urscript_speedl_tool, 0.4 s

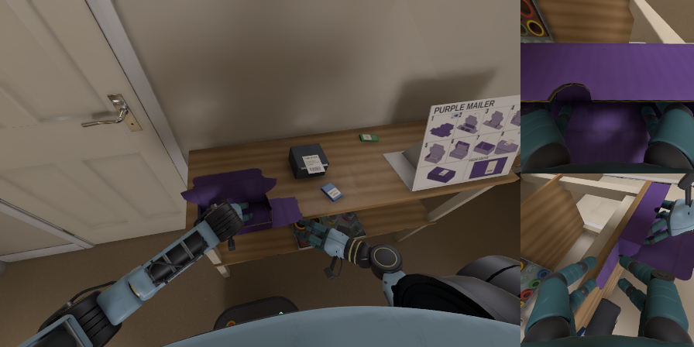R 134 597 229, -73 44 52, -50 -86 2, 29, tips 19 -21 131, 19 24 131, -19 24 131, -19 -24 131. L -104 604 293, -11 86 51, -98 -1 -19, 112, tips 17 64 130, 19 -71 127, -19 -60 131, -19 60 131. Base. Head -12 53. Camera 1425, 0 80 61, 100 0 0

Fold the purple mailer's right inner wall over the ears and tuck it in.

speedl(in_tool([0.026, -0.101, 0.068, 0.01, -0.08, -0.18]), a=5) # right
rq_move(195) # right
set_thumb([0.000, -0.003, -0.001]) # right
set_index([0.000, -0.001, 0.001]) # right
set_middle([0.000, -0.002, 0.001]) # right
set_ring([0.000, 0.004, 0.001]) # right
speedl(in_tool([0.000, 0.000, 0.000, 0.00, 0.00, 0.00]), a=5) # left
rq_move(18) # left
set_thumb([0.005, -0.010, 0.004]) # left
set_index([0.000, 0.021, 0.008]) # left
set_middle([0.000, 0.000, 0.000]) # left
set_ring([0.000, 0.000, 0.000]) # left
set_base([0.000, 0.000, 0.000])
set_head([0.00, 0.00])
